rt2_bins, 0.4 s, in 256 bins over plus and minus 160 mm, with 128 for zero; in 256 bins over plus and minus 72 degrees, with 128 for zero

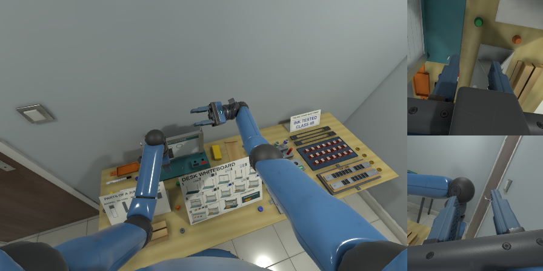R 599 32 493, -39 90 19, 82 25 52, 45. L 520 178 239, 2 -4 -100, -96 -29 -1, 44. Base. Head 0 52. Camera 106 0 997, 62 0 -78, 0 -100 0

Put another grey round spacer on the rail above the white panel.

0 128 128 128 128 128 128 134 52 128 111 125 127 134 137 128 128 128 128 128
